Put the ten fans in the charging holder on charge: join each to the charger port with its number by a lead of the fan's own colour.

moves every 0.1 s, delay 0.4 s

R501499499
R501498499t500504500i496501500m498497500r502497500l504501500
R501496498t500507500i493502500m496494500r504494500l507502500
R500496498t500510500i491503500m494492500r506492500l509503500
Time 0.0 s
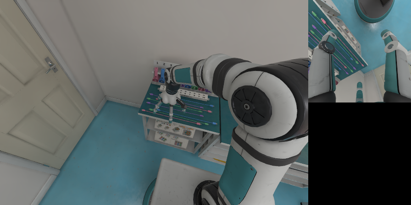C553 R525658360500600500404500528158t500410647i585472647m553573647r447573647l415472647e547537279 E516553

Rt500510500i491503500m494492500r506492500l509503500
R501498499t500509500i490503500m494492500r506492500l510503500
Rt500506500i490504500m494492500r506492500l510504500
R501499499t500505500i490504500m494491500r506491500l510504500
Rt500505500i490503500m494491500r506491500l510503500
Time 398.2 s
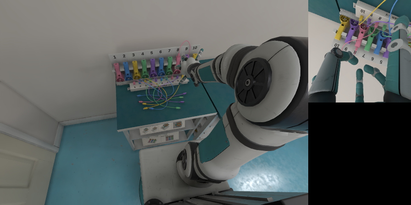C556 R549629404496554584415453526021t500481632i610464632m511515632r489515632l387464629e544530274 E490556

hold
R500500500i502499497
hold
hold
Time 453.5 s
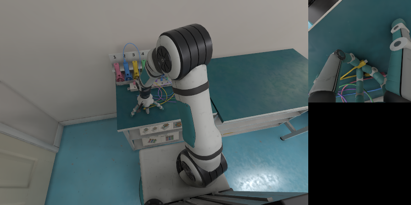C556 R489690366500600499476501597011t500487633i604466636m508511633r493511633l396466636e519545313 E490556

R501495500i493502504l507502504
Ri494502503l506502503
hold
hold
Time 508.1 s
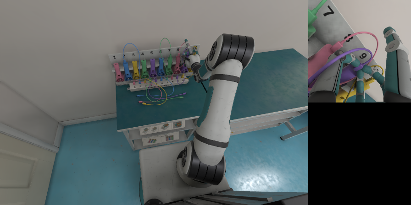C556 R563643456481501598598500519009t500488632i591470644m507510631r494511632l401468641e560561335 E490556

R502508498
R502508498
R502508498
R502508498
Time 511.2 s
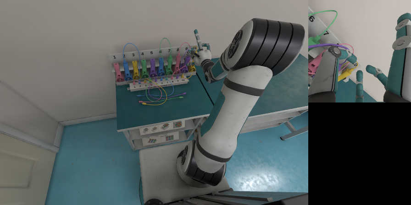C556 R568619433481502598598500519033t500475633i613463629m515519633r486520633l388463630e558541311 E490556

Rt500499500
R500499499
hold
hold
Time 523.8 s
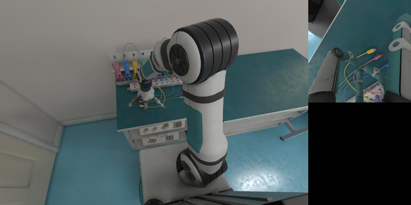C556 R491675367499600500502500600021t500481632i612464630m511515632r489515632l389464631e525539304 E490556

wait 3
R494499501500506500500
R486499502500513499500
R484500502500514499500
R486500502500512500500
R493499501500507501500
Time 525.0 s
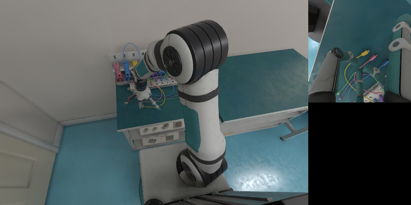C556 R484675368501600500521500598021t500481632i612464630m511515632r489515632l389464631e522540306 E490556

R500506501
R500515504
R499522506
R499525505
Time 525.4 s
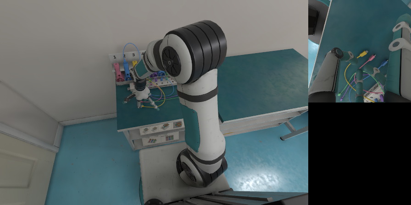C556 R483675368500600500523500597021t500481632i612464630m511515632r489515632l389464631e521540306 E490556

R500523503
R501518501
R501513500
R501509499t500501500i501500499m499499500r501499500
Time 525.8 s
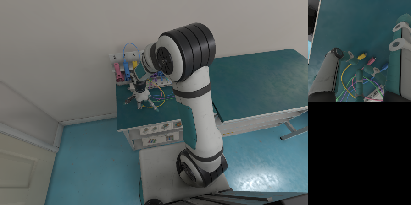C556 R483682370500600500523500597021t500481632i612464630m511515632r489515632l389464631e519544311 E490556

R502508498t500505500m499499503r503496500
R502508497
Rt500505500r503496500
Rt500505500m500500504r503496500
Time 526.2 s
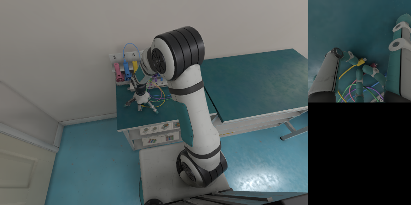C556 R482689372500600501523500597019t500481632i612464630m509512629r489515632l389464631e516548316 E490556

Rt500505500r503496500
Rt500499500m500500504r500500499
R503508496t500499499m500500503
Rm500499503
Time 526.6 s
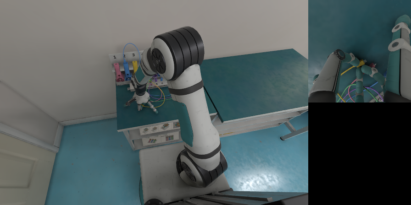C556 R482689372499600502523498597010t500486633i611464631m507510629r492511633l389464631e516548316 E490556

R503505496
R503502495m500500504
R503497496m499499503
R503490497m498498502
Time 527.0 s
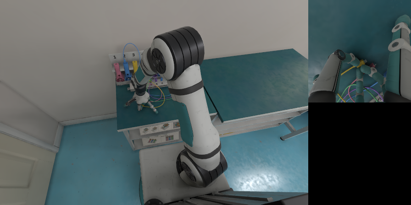C556 R482689372499600502523498597009t500487633i611464631m506508629r492512633l389464631e516548316 E490556

R502484498m497496501
R501482498m497497501
R501488499t500502499i501499499m499499498r502498499l499500499
Rt500501500i502499498m498498501r501499500l498500498
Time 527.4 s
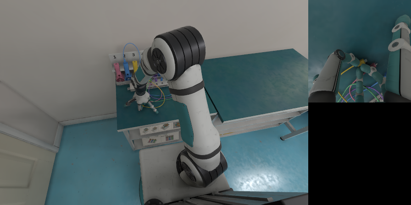C556 R483688371500600501523500597009t500486632i611464631m506507633r492511633l389464631e516547315 E490556

Rt500504500m498498501r503496500
Rt500504501r503496500
Rt500505500r504496499
Rt500505500r504495500
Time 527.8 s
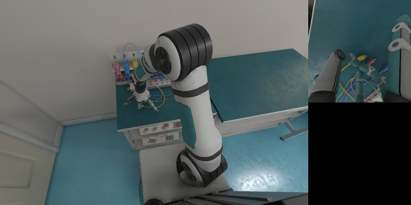C556 R483683371500600500523500597005t500487632i611464631m504504633r492511632l389464631e518545312 E490556

Rt500505499r505494500
Rt500502498m497498498r502498497
Rt500503497i499500500m496497497r503497495
R501497499t500499498m498500497r501500496
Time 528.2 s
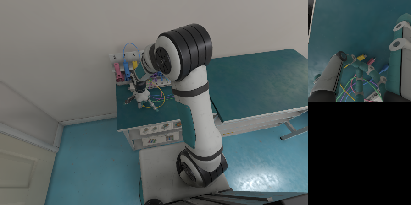C556 R483683371500600500523500597001t500491633i612463630m504503636r493509634l390465632e518545312 E490556

R501495499501499500500t500494499i501500499m505508500r498505498l497498497
Rt500490500i502500498m506511499r496508499l496498496
R500498500500500500500t500491500i502499498m506511500l497499497
R500499500i503499498m503506498l499500499
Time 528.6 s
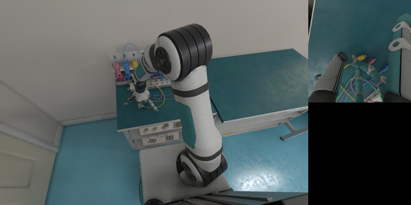C556 R483683371500600500523500597000t500492633i611464631m505503636r493507634l390465632e518545312 E490556

Ri503499498
Ri504499496
hold
R502498499i502499498
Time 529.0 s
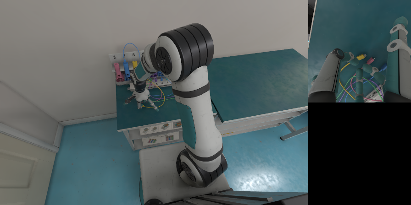C556 R482682371500600500522500598018t500483633i608465633m510513635r489514633l387463629e519544311 E490556

R502492496i504499496
R503485494i504499496
R503483493i502499498
R502485494i502499498
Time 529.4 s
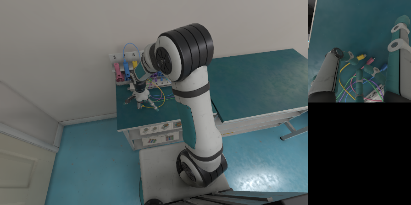C556 R483682371500600500522500597021t500482632i610464632m511515633r489515633l387463629e519544311 E490556

R502491496
Ri501500499
hold
hold
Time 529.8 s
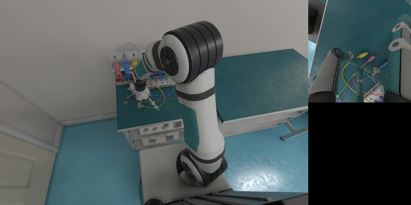C556 R483676369500600500522500597021t500482632i612464630m511515633r489515633l387463629e521541308 E490556

hold
R500506501500503500500
R500515504500506500500
R500522506500507500500
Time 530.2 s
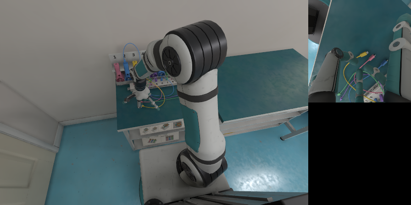C556 R484675368500600500522500597021t500482632i612464630m511515633r489515633l387463629e522540306 E490556

R500525507500508500500
R500523504
R500519501501502500500
R501513499
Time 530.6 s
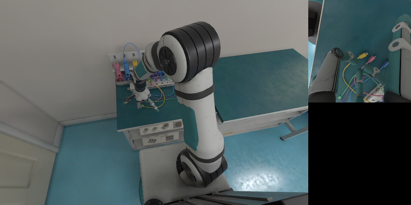C556 R483679370500600500528500596021t500482632i611464631m511515633r489515633l387463629e520542309 E490556

R501509499t500501501m499499501r502498500
R502508498499500500500t500505501m499499503r503496500
R502508498t500505500r503496500
Rt500506499m500501504r503495499
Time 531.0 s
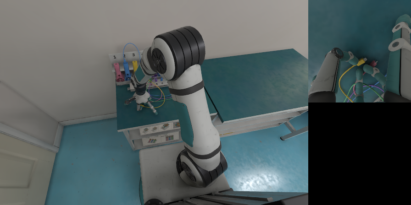C556 R483689372501600501534499594019t500482632i611464631m509513631r489515633l387463629e516547315 E490556

Rt500506500m500501505r503495500
Rt500501500r501499499
Rt500500499m500501504
Rm500500504
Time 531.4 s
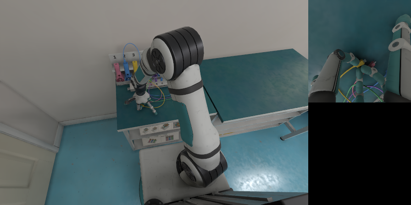C556 R482689373500600502534498594010t500486633i611464631m507509628r491512633l387463629e516548316 E490556

Rm500500504
R503506495
R503503495m500500504
R503497495m499499503
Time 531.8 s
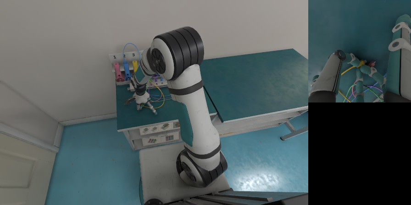C556 R482689373500600502534498594008t500487633i611464631m506508629r492512634l387463629e516548316 E490556

R503491496
R502485498m497497502
R502482499m499500500
R501488499t500503498i500500499m499499498r502497498l502501502
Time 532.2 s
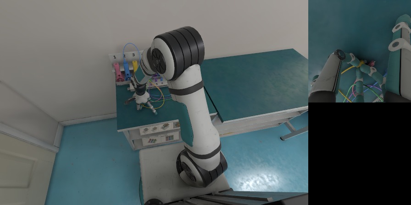C556 R482689372500600502534498594008t500487633i611464631m506507631r492511633l387463629e516547315 E490556

Rt500506497i497501502m497498496r504495497l506502505
Rt500506496i494502505m497497496r504495496
R501499499t500501501i504499496m497498503r502499500l498499498
Rt500502503r503497501
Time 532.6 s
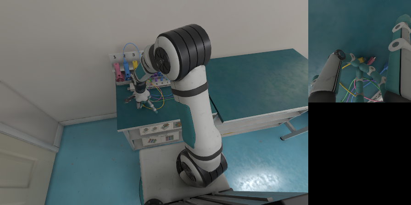C556 R483683371500600500534500594006t500487632i611464631m505505633r492511633l387463629e518545313 E490556

hold
Rt500505500r504495500
Rt500502498m497499499r503498498
Rt500503497i504498497m496498498r503497496l501500501
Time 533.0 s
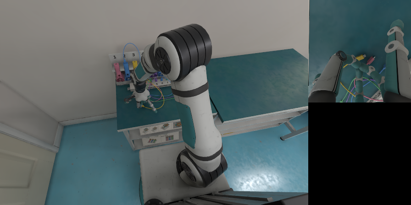C556 R483683371501600500534500594001t500491631i605466636m504503633r493509633l390464632e518545312 E490556

R501497500t500499498m499501498r501500497
R501496500500500501500t500494499i504499496m503507498r498504498l501500500
R501496499t500490499i503499497m507511497r496508499l499500499
Rm505509498
R501499499m504507499r498504500
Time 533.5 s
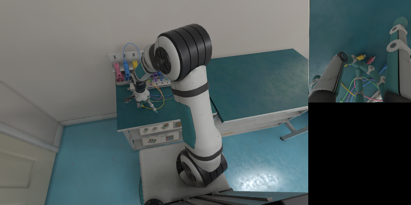C556 R483683371501600500534500594000t500492634i609465633m505503636r493508635l387463629e518545312 E490556

hold
hold
hold
R502492497
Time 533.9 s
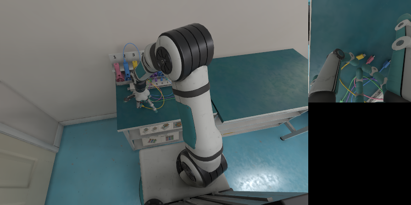C556 R483682371500600500534500594016t500483633i612463629m509511633r490513633l387463629e519544312 E490556

R502484494
R502482493
R502485494
R502492496
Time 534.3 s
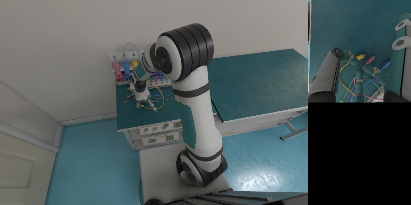C556 R483682371500600500534500594021t500481633i613463629m511515632r489515633l387463629e519544312 E490556

hold
hold
hold
hold
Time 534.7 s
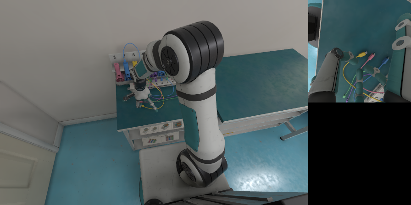C556 R483675369500600500534500594021t500481633i613463629m511515632r489515633l387463629e521541307 E490556

R501506501500503500500
R501514503500506500500
R500522505500507500500
R500525505501508500500
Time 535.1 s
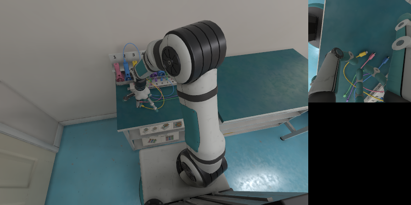C556 R483675369500600500534500594021t500481633i613463629m511515632r489515633l387463629e521541306 E490556

R501523503501506500500
R501518501
R501513500
R501509499t500502500m499499501r501498500
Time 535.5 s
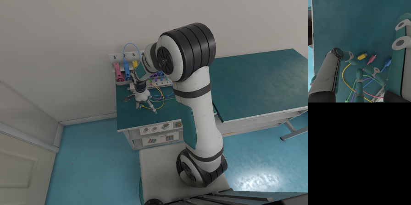C556 R483682370500600500542500591021t500481633i613463629m511515632r489515633l387463629e519544311 E490556

R502508498t500505500m500500504r503496500
R502508497t500505500r503496500
Rt500505500m501501505r503495500
Rt500505500m501501505r503495499
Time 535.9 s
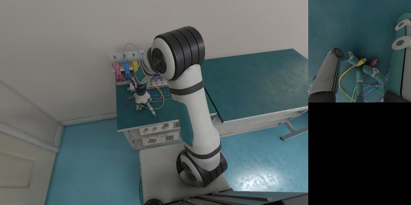C556 R483689372500600501546499589018t500482633i613463629m509512629r489515633l387463629e516547316 E490556

Rt500500499m501501505r500499499
Rt500499500m501501505r500499498
Rm501500504
hold
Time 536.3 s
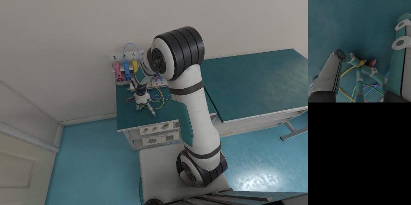C556 R483689372499600502546498589009t500487633i613463629m506509628r492511634l387463629e516548316 E490556

R503505495m501500505
R503502495
R502496496m500500504
R502491497m498498502
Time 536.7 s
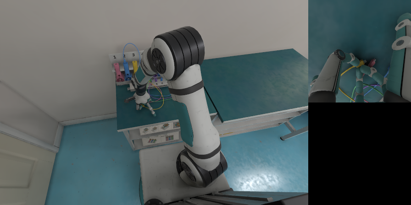C556 R482689372499600503546498589008t500486633i613463629m505508628r492511633l387463629e516548316 E490556

R502485498m497497501
R502482499m496495502
R501488499t500502499m499499499r501499499l501500501
Rt500505497i497501503m498498496r503497497l504501503
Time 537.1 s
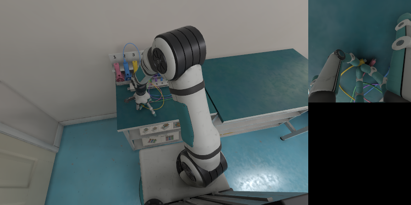C556 R483688371500600501546499589009t500486633i613463629m506508633r492511633l387463629e517547315 E490556

Rt500503500i501500500m498498501r502498500l501500500
Rt500504500r503497500l499500499
R501498499t500504501i501500499r503497501
Rt500505500m498499500r504496500
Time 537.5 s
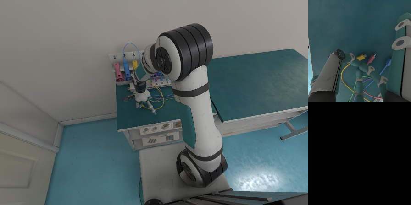C556 R483683371500600500546500589005t500487633i613463629m504504634r492511633l387463629e518544312 E490556

Rt500505500r505495500
Rt500502499m497499498r502498498
Rt500502497m496498497r503497496l501500501
R501498500t500499497m498501497r501500496
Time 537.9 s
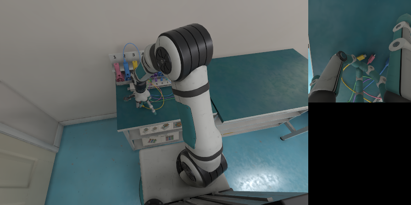C556 R483683371500600500546500589001t500491633i612464630m504503636r493509634l387463629e518544312 E490556

R501496500t500494499i503499497m503507498r498504498
Rt500490500m507511497r496507499
R501498499t500491500m505509498
Rm504507499l499500500
Rr499502500
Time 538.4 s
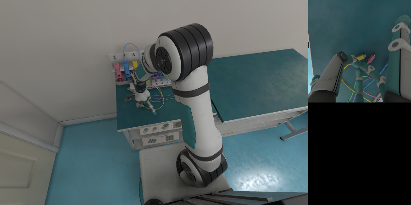C556 R483682371500600500546500589001t500491633i611464631m505504635r493508634l388463629e519544312 E490556

hold
hold
R494491499
R487484500500499501500
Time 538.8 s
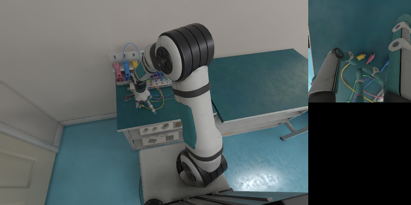C556 R483682371500600500546500589019t500482632i612464630m510514633r489514633l387463629e519544311 E490556

R478485508502495504500l498499498
R470491518503490507500
R468497525504487508500
R468501528506486509500l500500499
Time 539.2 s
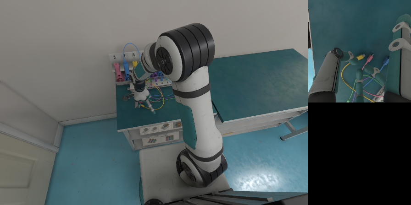C556 R481679371500600500545500589021t500481632i612464630m511515633r489515633l389464631e519544311 E490556

R470505528507486509500
R474509524507488508500
R485512515504493505500
R495512505502497502500l500500501
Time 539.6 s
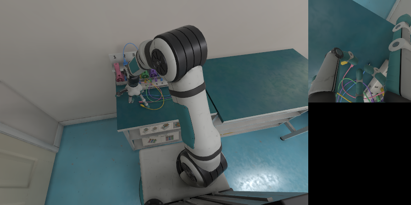C556 R468676380490599505531499595021t500481632i612464630m511515633r489515633l387463629e516546312 E490556

R500510500
R501508498l500500501
R501505499
R501502499
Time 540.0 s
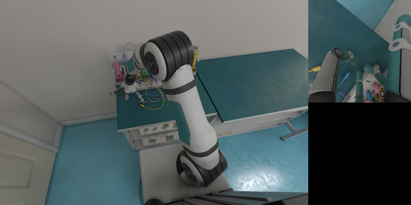C556 R458681389480598509517494598021t500481632i612464630m511515633r489515633l388463629e512551318 E490556

R500500497l499500499
R499499494
R498499492
R497499490l498499498
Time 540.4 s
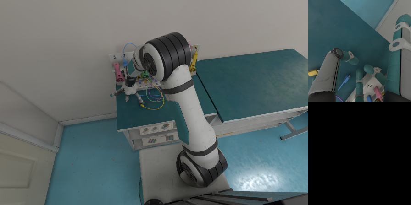C556 R458684389480597510517493598021t500481632i612464630m511515633r489515633l388464630e511553320 E490556

R497499489
R498499489
R499499488
R500499489
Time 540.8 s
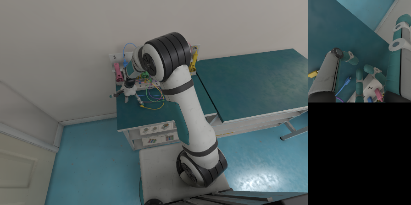C556 R457685386480597510517493598021t500481632i612464630m511515633r489515633l389464631e511553319 E490556

R501499491
R501498493
hold
R501496499
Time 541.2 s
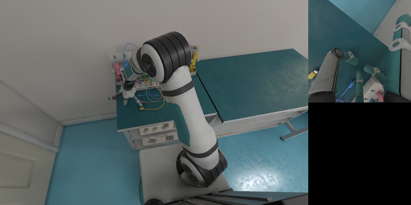C556 R456685382480597510517493598021t500481632i612464630m511515633r489515633l387463629e510551317 E490556

R501491500
R502485499
R504482497
R508482495499499499500
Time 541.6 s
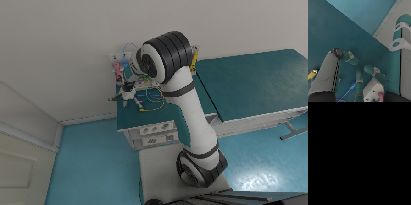C556 R456684379480597510517493598021t500481632i612464630m511515633r489515633l387463629e510550316 E490556

R519487488498497496500
R529492481497496493500
R534495477497495492500
R535497476497495492500
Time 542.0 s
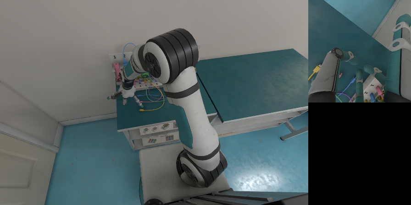C556 R456678379480597510517493598021t500481632i612464630m511515633r489515633l387463629e512548313 E490556

R535497476497495492500
R534497478497495493500
R527498482497496494500
R519499488498498495500
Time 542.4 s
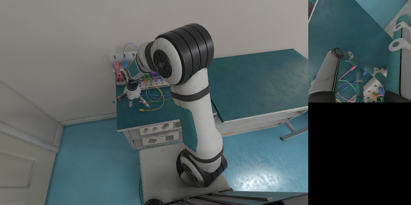C556 R469675371489599505509496599021t500481632i612464630m511515633r489515633l387463629e517543308 E490556

R510499493
hold
hold
hold
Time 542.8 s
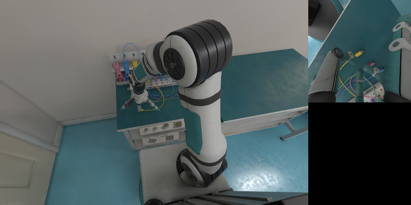C556 R482675362498600501503499600021t500481632i612464630m511515633r489515633l387463629e522539303 E490556

hold
R500507501
R499515502500501500500
R499522503500502500500
R499525503
